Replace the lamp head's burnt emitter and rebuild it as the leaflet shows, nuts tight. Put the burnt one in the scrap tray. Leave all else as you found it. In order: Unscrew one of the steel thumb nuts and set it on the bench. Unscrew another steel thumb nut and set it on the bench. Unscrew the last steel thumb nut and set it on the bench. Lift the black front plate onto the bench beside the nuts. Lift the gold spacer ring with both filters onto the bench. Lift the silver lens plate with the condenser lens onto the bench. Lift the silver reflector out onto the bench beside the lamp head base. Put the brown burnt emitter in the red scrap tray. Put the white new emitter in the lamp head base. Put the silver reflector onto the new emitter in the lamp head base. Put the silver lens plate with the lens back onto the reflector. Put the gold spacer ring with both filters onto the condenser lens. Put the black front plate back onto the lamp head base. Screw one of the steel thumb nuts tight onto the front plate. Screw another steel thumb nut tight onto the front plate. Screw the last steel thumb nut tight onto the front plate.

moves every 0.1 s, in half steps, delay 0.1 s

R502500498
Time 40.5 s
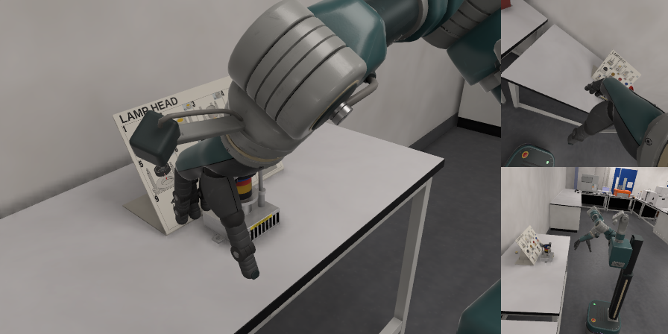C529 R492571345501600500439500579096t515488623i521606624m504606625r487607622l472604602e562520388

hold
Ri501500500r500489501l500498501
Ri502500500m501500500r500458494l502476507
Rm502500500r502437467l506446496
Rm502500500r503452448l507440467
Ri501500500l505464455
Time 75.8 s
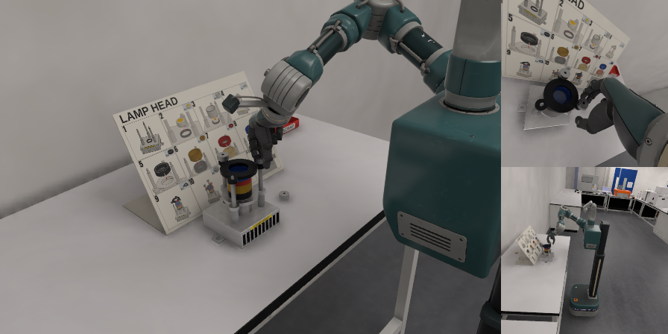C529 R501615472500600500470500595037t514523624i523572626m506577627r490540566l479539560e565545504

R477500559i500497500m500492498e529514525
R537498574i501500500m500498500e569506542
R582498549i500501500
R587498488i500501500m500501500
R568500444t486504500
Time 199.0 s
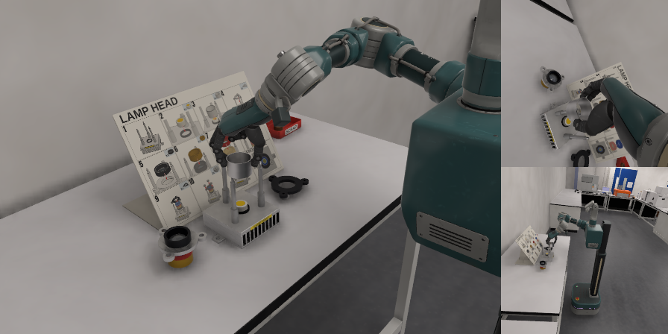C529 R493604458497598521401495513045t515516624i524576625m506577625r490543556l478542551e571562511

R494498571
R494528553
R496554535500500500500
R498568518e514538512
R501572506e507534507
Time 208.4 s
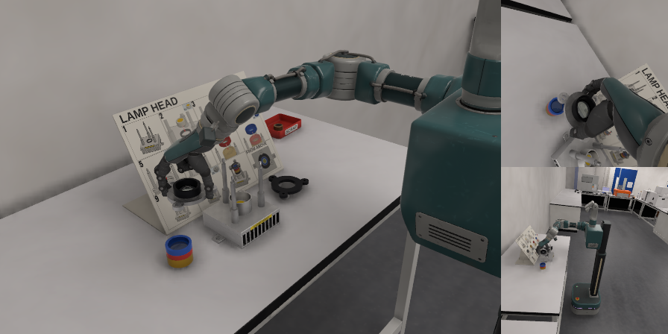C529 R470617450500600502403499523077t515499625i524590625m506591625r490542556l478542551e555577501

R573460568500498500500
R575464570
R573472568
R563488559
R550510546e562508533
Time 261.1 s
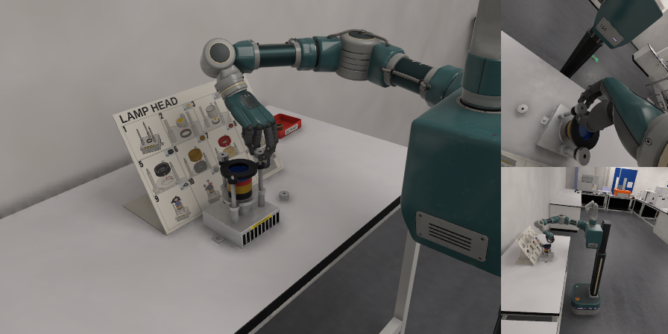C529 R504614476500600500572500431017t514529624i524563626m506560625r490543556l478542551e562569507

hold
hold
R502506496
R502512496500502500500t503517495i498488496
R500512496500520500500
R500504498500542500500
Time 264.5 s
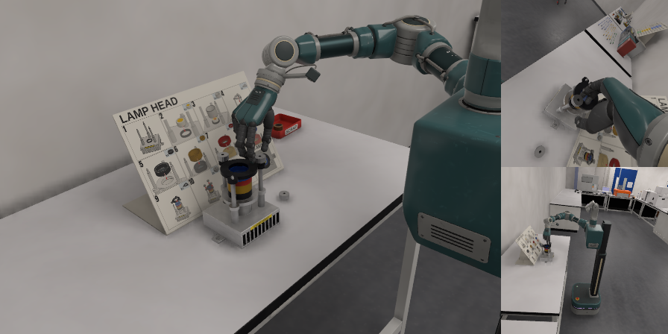C529 R500616482500600499437500423034t514522624i524572626m506570625r490540565l479539559e593565521

R506496413i499497499m500501500r500500501
R555496421i500501500m500502501e529482505
R585498474t504502500e570490516
R585498518t517509501e579504517
R532500553
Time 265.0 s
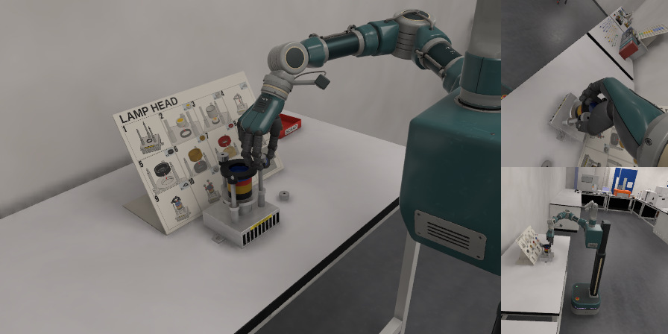C529 R511615472499600500436500423035t514521625i524571625m506571625r490540566l479539559e600562522

R479502559t501502500
R442502551
R425504547
R432504504i499496500m498488498e440496485
R454502451i498492499m500497499e446484482
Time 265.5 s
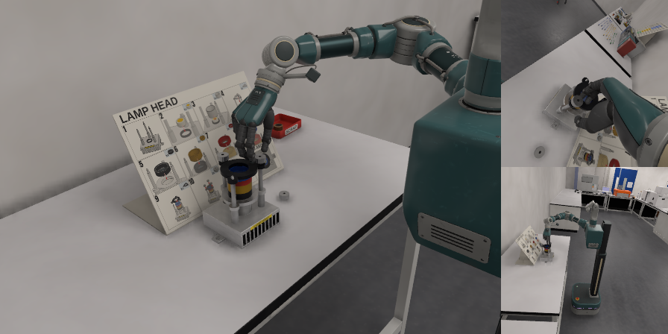C529 R500616481500600499437499423034t515523624i524572626m506571626r490540566l479539559e593565521

R506496413e483474490
R557496421i500499500m500501500
R587498473i500501500
R587498518t517507501
R532498551t510508500
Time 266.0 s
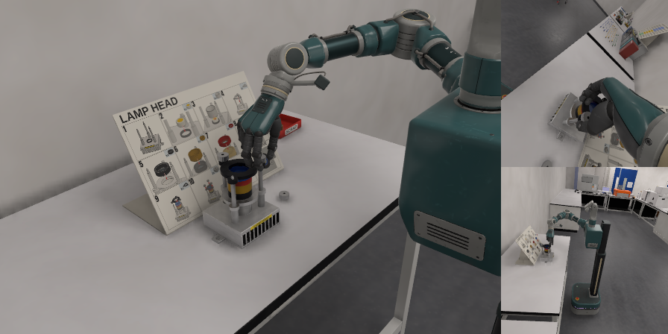C529 R511615472499600500437500423034t514521625i523571625m506570625r490540566l479539559e600562522

R477502559t502502500e496514502
R442504553t499500500e461506495
R425504549m498494499
R434506504i499496500m498489498
R454502449i498492499m499497499
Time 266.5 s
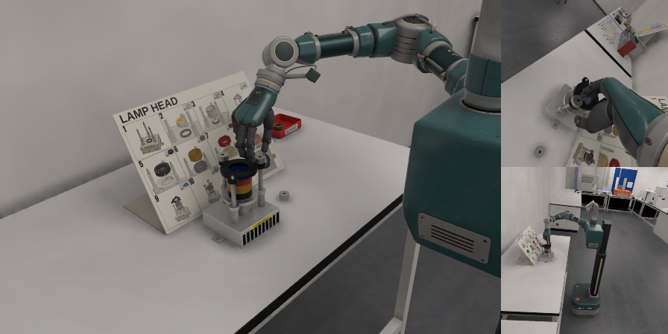C529 R500616482500600499437500423033t516523624i524572625m507570625r490540566l479539559e593565521

R506496413i500498500m499500500e485478492
R557494421m500501500e529474503
R587498473e570490516
R587498518t517508501
R532498553t509508500
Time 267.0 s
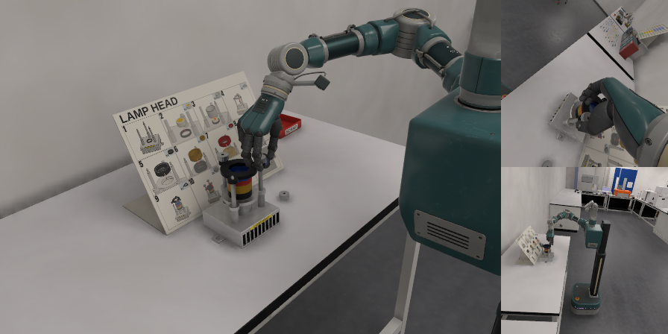C529 R511615472499600500437500423034t514521625i524570625m506570625r490540566l479539559e600561522

R477502559t501502500
R440504552t499500500
R425504547m498494499e448504490
R434504504m498489498
R454500451i498493499m499497500
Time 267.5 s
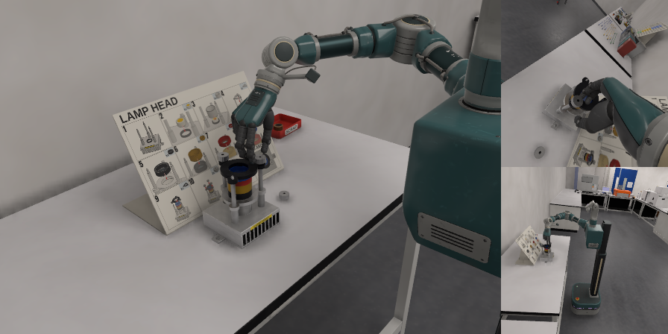C529 R500616481500600499437500423033t515523624i524572626m507570625r490540566l479539559e593564521

R506498415m499500500
R557496421m500501500e531478504
R587498473i500501500e570488516
R587498518t517506501e583504518
R534498550t511509500e544516511
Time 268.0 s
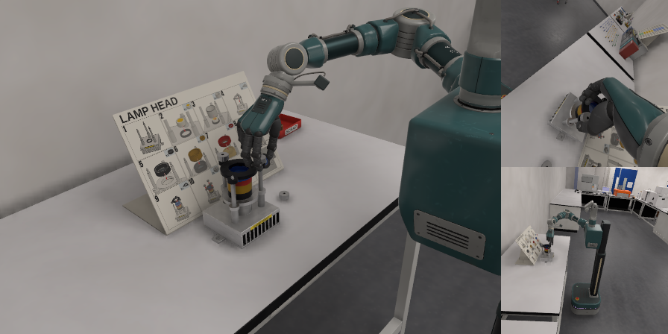C529 R511615472499600500437500423035t514521625i524571625m506570625r490540566l479539559e600561522

R479502559t502502500e496518502
R442504553t499500500e461514497
R425504549m498495499
R432506504i499496500m498489498
R454502449i498492499m499497500
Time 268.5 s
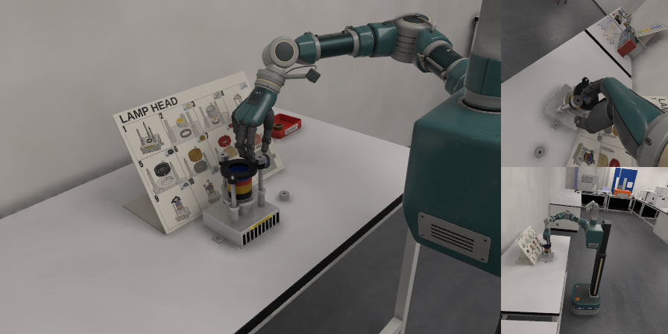C529 R500616481500600499437500423034t515523624i524572626m507571625r490540566l479539559e593564521

R506496413i500498500e483476490
R557496421m500501500
R587498473
R587498518t518507501
R534498552t512509500e546512511
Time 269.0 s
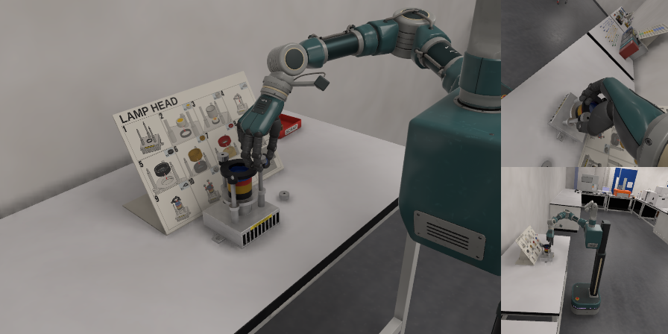C529 R511615472499600500437500423035t514521624i524571626m506571625r490540566l479539559e600562522

R479502561t502502500
R442504553t499500500
R425504547t498499500
R432504504m497488498
R454502449t499500500i498492499m499496500e446486482
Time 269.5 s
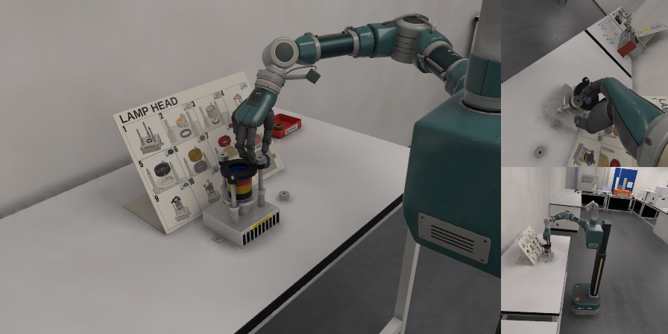C529 R500616481500600499437500423034t516523624i524572626m506571625r490540566l479539559e593564521

R506498413i499498499m500499500e483474490
R557496421m501501500e529476503
R587496473i500501500e568494516
R587498518t518507501m500501500e581508519
R536498550t512509500
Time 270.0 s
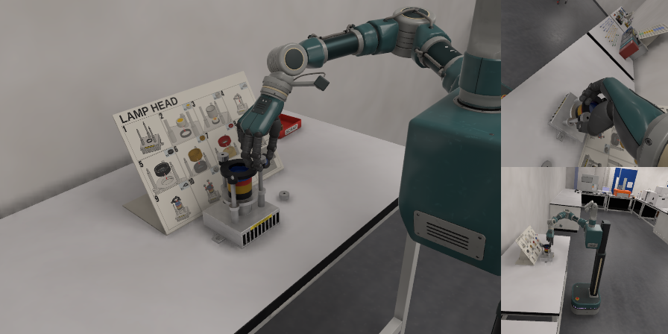C529 R511616472499600500436500423035t514521624i524571625m506570625r490540566l479539559e600561522

R479502559t502502500
R440502553t499500500
R425504549t498499500
R432506504m498488498e444498487
R454502451t499500500i498492499m500496499e446484482
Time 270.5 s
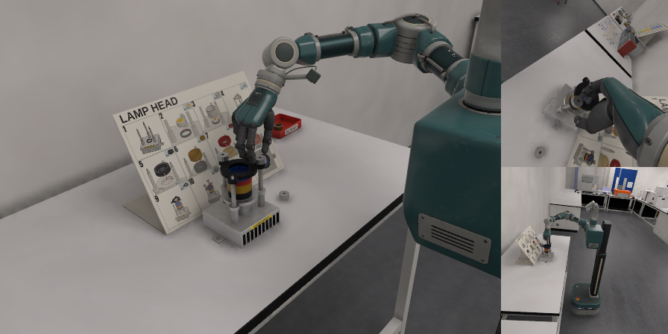C529 R500616481500600499437499423034t516523624i524572625m506571625r490540566l479539559e593564521

R506496413i499498500m500499500e483474490
R551494421m500501500
R554498479i500501500
R531498524t517504502m500501500
R516502530t525504503
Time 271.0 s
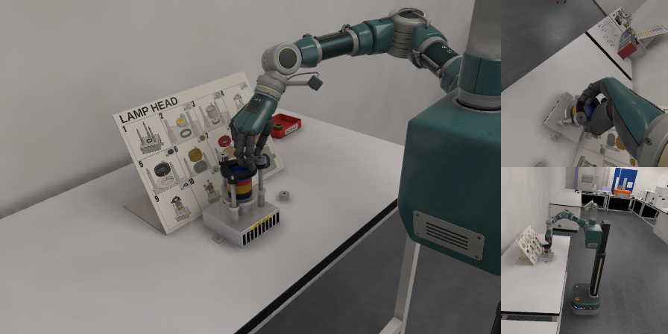C529 R504616473499600500437500422035t504520623i523571625m506570625r490540566l479539559e595561521

R502502516t519505500
Rt504501500
Rt497499500
hold
Rt497499500
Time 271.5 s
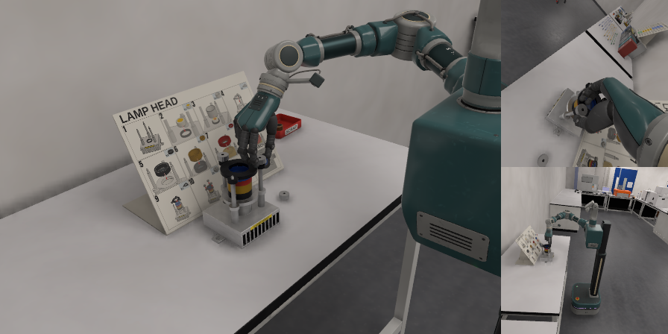C529 R504616475500600500436500423032t517524624i523571625m506571625r490540566l479539559e595562521

R505500495
R521500487
R538500481
R545500489e537494506
R534500502
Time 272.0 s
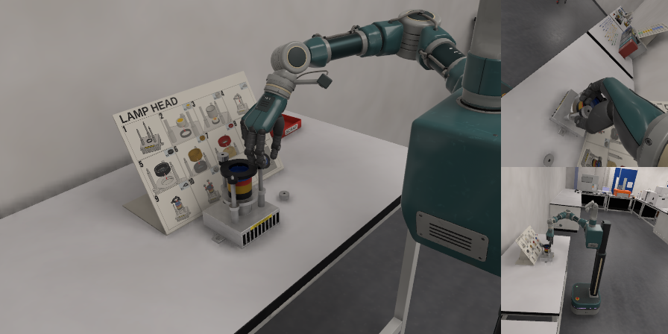C529 R511616473500600500436500423033t516523624i523571625m506571625r490540566l479539559e601562522

R501500526
R469500542
R443500549
R423500547m497498500e446506490
R413502512m493490498e442494485
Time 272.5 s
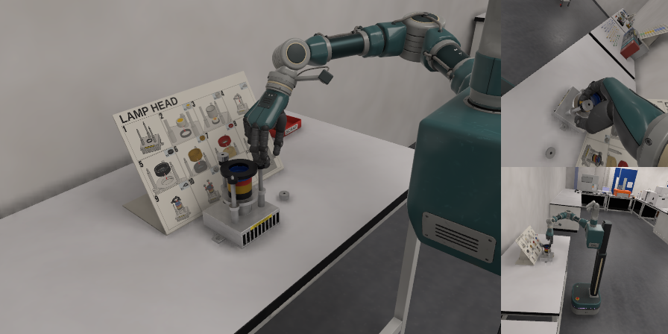C529 R505616479500600499438499421039t515523624i527577626m508577626r490540566l479539559e596564521

R437504461i497493499m497491498e446486482
R502498419m499499500e485480492
R555492421i500499500e529476503
R556494477
R531498523t517505501
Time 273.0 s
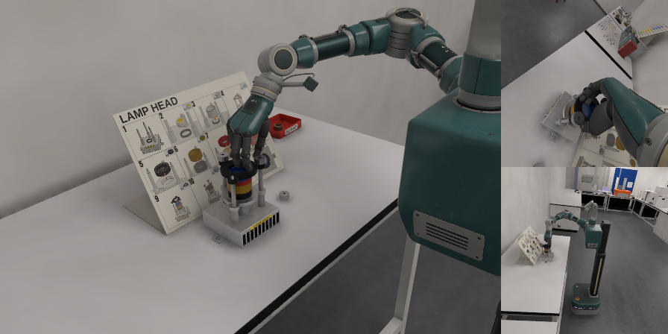C529 R503616472499600500437500423040t498516623i524571625m506570625r490540566l479539559e594560520

R510500529t521509502
R496500517t508505500
Rt500501500
Rt497499500
hold
